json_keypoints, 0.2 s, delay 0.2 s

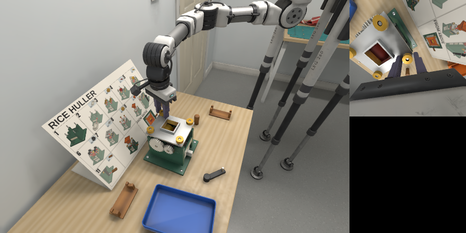R 842 235 157, 0 0 -100, 53 -85 0, 32. Base. Camera 897 734 614, -14 -71 -69, -97 22 -2
{"arm": {"points": [842.3, 234.2, 277.2, 828.2, 256.5, 157.3, 855.6, 212.6, 157.1]}, "base": [0.0, 0.0, 0.000]}

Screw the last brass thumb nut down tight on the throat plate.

{"arm": {"points": [842.2, 234.6, 277.4, 836.6, 243.2, 157.4, 847.2, 226.2, 157.4]}, "base": [0.0, 0.1, 0.000]}
